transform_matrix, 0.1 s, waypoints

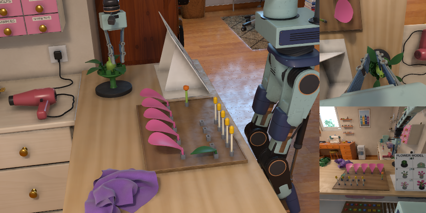R 691 5 958, 0 5 -100, 97 22 1, 24. Base. Camera 650 1708 1527, -6 -90 -42, -99 10 -7
matrix: -0.222 0.975 -0.003 0.691 0.974 0.222 0.046 0.005 0.046 0.007 -0.999 0.958; gripper: 0.024
base: 0.000 0.000 0.000

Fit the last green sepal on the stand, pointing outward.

matrix: -0.096 0.995 0.001 0.678 0.994 0.096 0.046 0.039 0.046 0.005 -0.999 0.953
